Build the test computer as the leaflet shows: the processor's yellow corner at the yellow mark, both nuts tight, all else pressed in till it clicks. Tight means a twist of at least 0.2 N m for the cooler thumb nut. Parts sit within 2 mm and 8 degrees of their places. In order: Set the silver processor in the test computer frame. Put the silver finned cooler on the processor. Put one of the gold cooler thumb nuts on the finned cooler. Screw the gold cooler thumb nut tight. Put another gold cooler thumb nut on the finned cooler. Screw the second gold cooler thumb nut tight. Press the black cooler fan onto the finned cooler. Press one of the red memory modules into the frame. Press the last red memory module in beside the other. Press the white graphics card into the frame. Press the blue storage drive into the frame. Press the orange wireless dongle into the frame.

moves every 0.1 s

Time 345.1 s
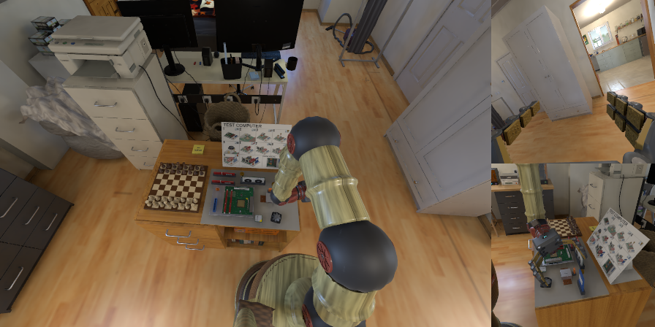C557 R604690343598507518514536408132e538581317

R501499499
R501499498
R501500495502502502500
R500502490506505505500
R498505484510508508500
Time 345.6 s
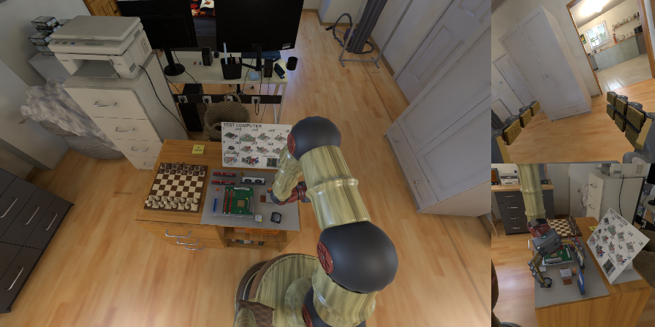C557 R604691342598509515510539409132e538581316

R496509478514512511500
R493512473518516513500
R488516470522520515500
R481520467525524517500
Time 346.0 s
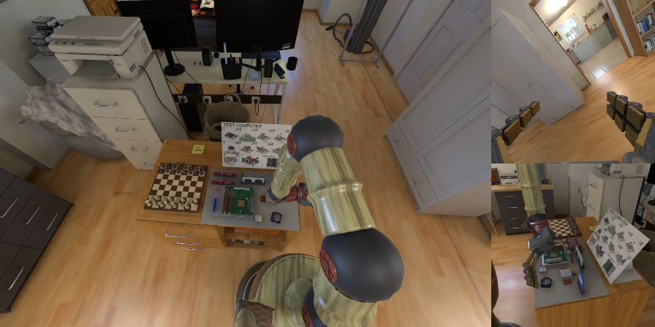C557 R601696332597524499485560422132e536577313

R473522466529527519500
R465524468532531519500
R456525471534535519500
R447525477535539519500
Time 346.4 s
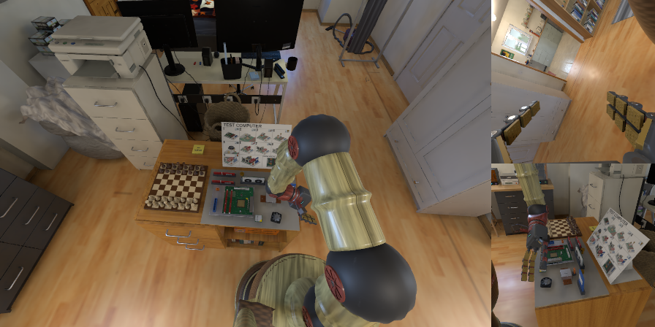C557 R587706319583551478444577468132e535570306

R439524485535541519500
R433521494535543518500
R430516503534545518500
R431510511531546518500
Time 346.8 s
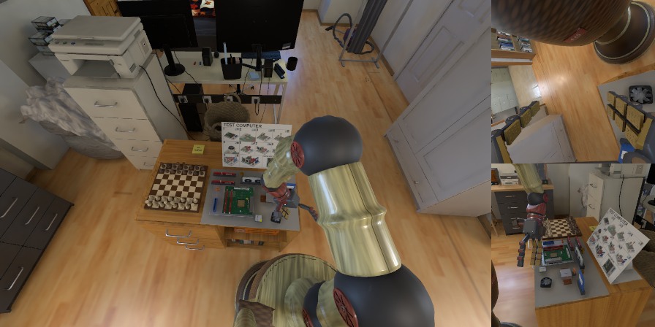C557 R561715316553580472432559543132e534562296

R434504518528545517500
R438499523525543516500
R444494526522540515500
R453491526519536514500
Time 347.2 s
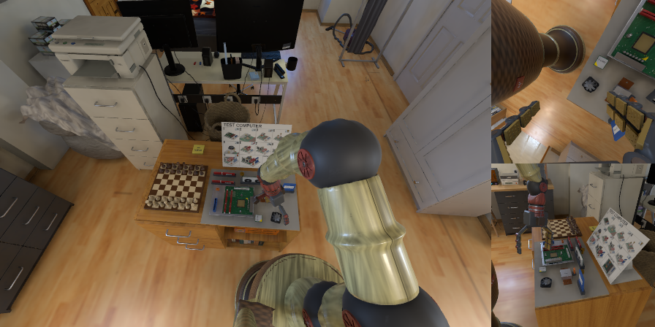C557 R535716326521596483465523591132e534557289

R461489524516532513500
R470489521513526511500
R478489517510520509500
R486492512506514507500
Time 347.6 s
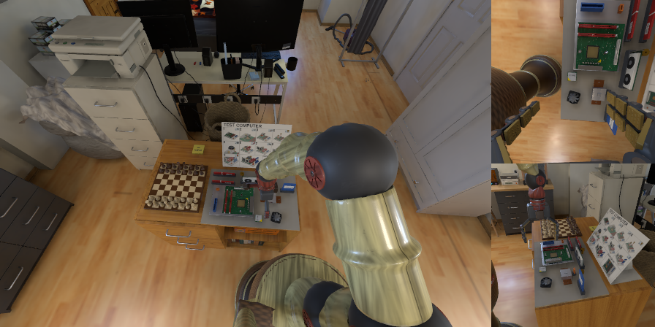C557 R522712335504600498501502600132e535554283

R493494506503507504500
R498497502
hold
hold
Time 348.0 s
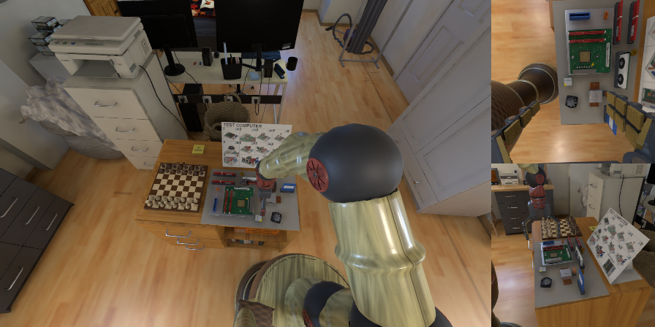C557 R520711337501600500507500600132e535553283

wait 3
R501498498
R502497498
hold
R501498498
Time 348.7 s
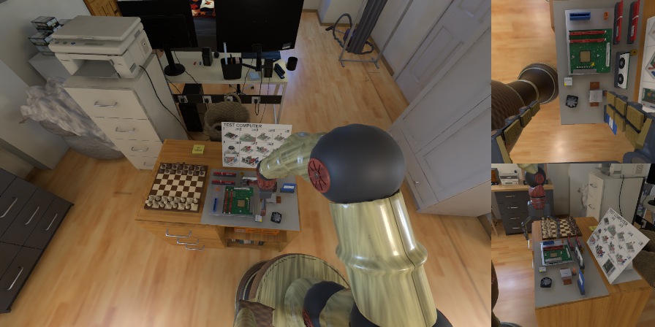C557 R521711337501600500507500600132e536553282

hold
hold
R501500499
R501506499e499509502
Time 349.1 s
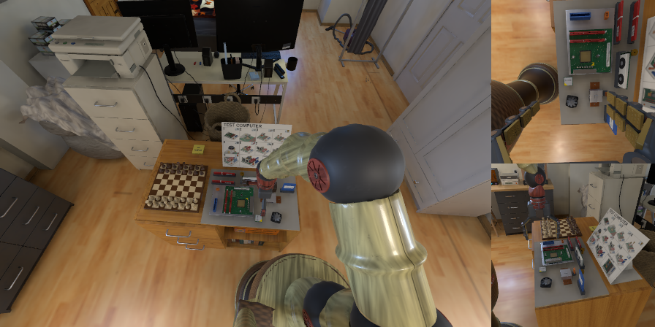C557 R520711336501600500507500600132e536553282

R501514499e500517502
R501522498e499524503
R501526499e498526506
R501524499e499525505
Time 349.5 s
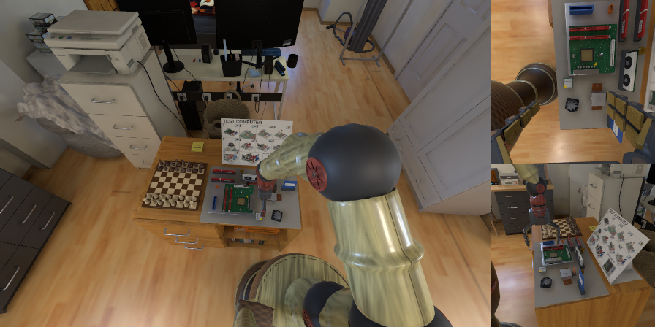C557 R521713336501600500507500600132e535552283

R500521499e499523502
R500519499e500523501
R501521498e499524502
R501520499e500523502
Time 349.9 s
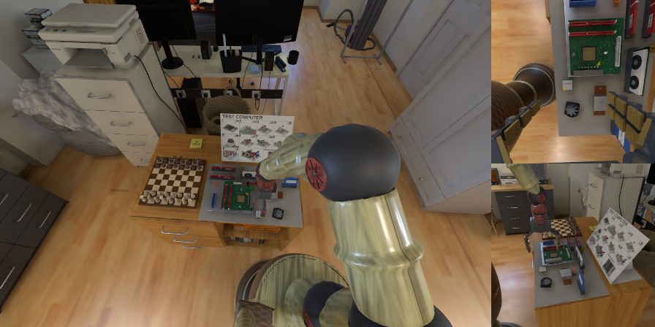C557 R520713336501600500507500600132e535553283

R501519500e500523502
R501519499e500522502
R501516499e500520500
R500509499e500515498
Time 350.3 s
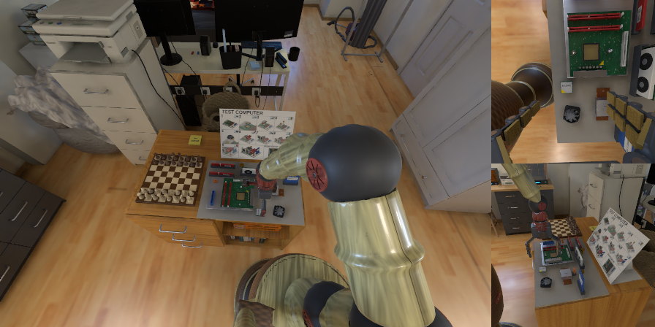C557 R521712336501600500507500600132e535553283

R500502499
hold
hold
hold
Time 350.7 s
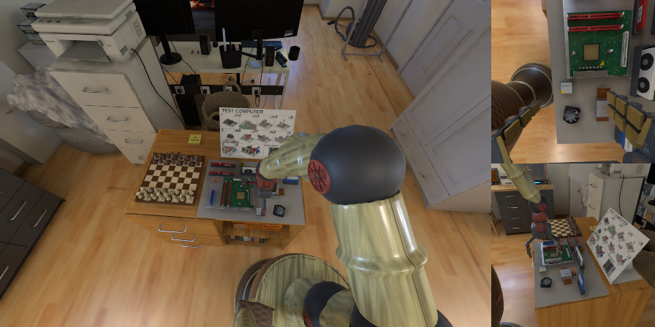C557 R520711336501600500507500600132e536553282

hold
R501502497500501500460
R500505496500501500460
R500508495500500500460
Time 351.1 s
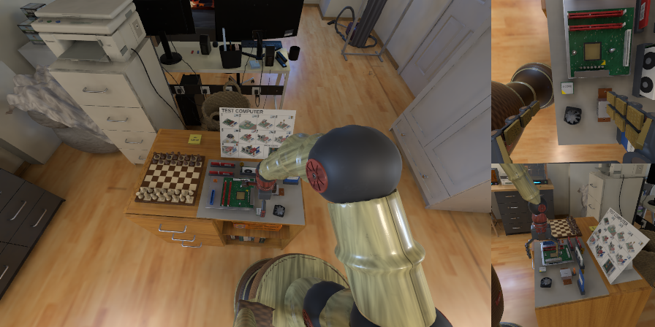C557 R520713336501600500508500600132e535554283

R499508495501500501500
R499508494
R499507494500500501460
R499507495500500500460
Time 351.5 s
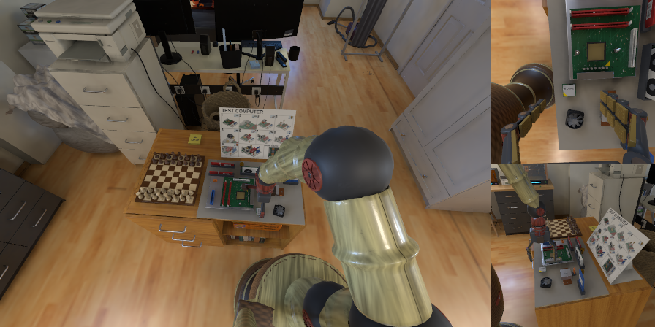C557 R520716334500600500507500600108e534555284

R500508495500501500460
R500508495500501501460
R499507495500500501460
R499507495501500500462
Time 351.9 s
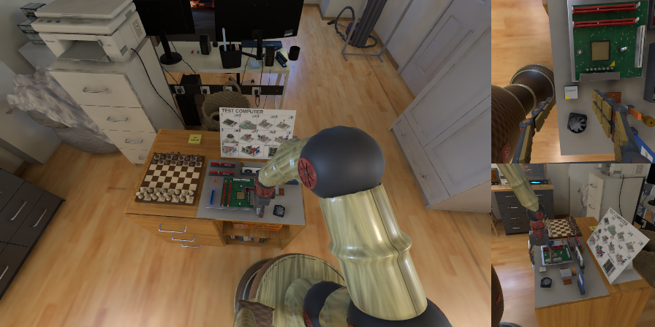C557 R519720332500600500508500600079e534557286

R500508495
R500508496
R500506498500500501500
R500503499
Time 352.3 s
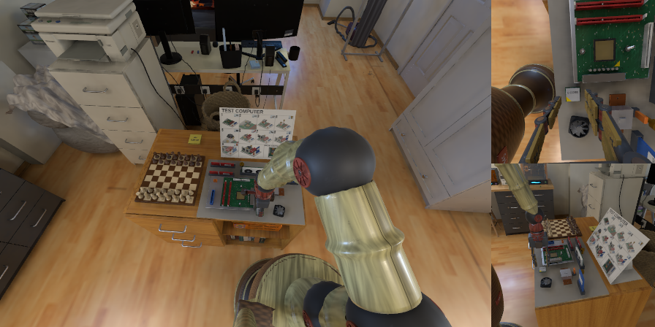C557 R519724331499600500508500600052e533559288

R501500499
hold
hold
R501501499
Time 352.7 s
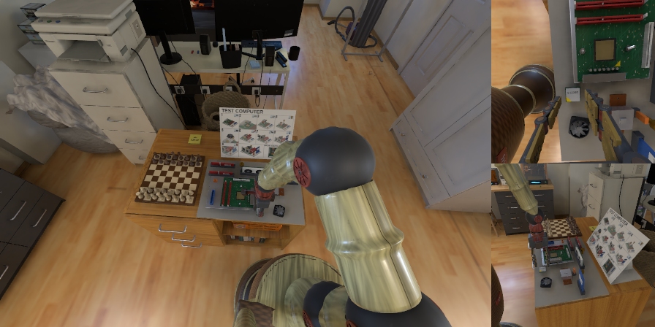C557 R519724331499600500508500600052e533560288

R501505499500500499500
R501509499
R500511499
R500513498
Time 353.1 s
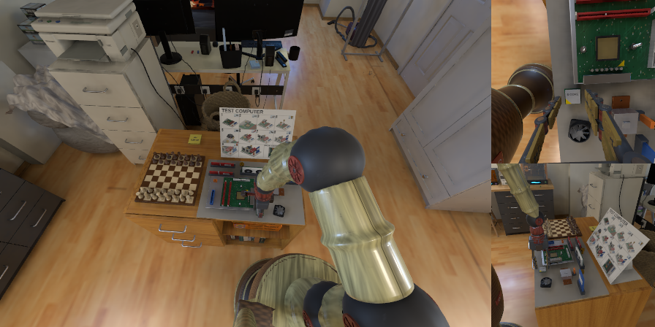C557 R519728331500600500508500600052e532562291

R501512499
R501508499
R501503499
hold
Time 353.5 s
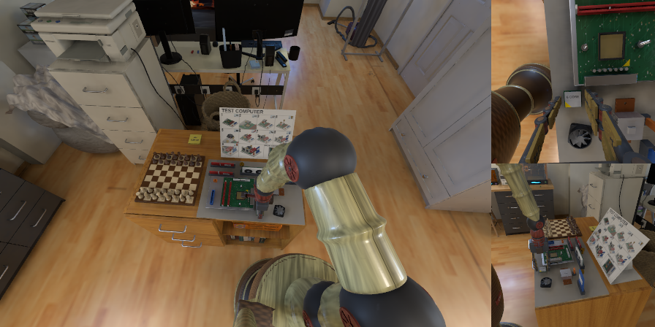C557 R519732331500600500508500600052e531565293

hold
R501498499500500500486
hold
hold
hold
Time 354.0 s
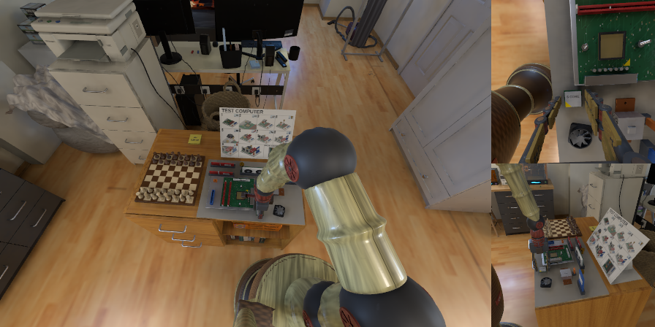C557 R519731331500600500508500600051e531565293

hold
hold
hold
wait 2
R500500499
